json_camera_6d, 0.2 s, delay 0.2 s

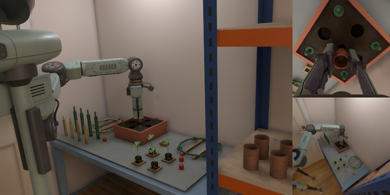R -37 81 1365, 7 97 25, 5 -25 97, 30. Base. Camera 543, -7 -96 -25
{"arm": {"position": [-0.037, 0.081, 1.365], "rotation": [-0.996, 0.060, 0.065, 0.048, -0.250, 0.967], "gripper": 0.030}, "base": [0.000, 0.000, 0.000]}

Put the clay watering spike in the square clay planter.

{"arm": {"position": [-0.040, 0.082, 1.370], "rotation": [-0.997, 0.059, 0.045, 0.029, -0.255, 0.967], "gripper": 0.028}, "base": [0.000, 0.000, 0.000]}
